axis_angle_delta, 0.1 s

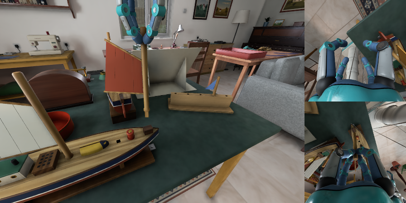R 369 -137 328, -1 2 -100, -24 97 2, 4, tips 0 -9 122, 9 0 122, 0 9 122, -8 0 123. L 322 330 146, 0 0 -100, 100 8 0, 53, tips 0 33 123, 33 0 123, 0 -34 123, -33 0 123. Base. Head -28 32. Camera 156 -42 337, 75 -40 -53, -47 -88 0

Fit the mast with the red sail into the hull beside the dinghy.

right position: 0.5 3.1 0.4; rotation: -0.01 -0.05 1.00 8.8; gripper: 0.0; thumb: 0.0 2.8 -2.5; index: -3.9 0.0 -4.1; middle: 0.0 -3.9 -4.2; ring: 3.9 0.0 -4.2
left position: 0.0 0.0 0.0; gripper: 5.3; index: 0.0 0.0 0.0; middle: 0.0 0.0 0.0; ring: 0.0 0.0 0.0
base: 0.0 0.0 0.0
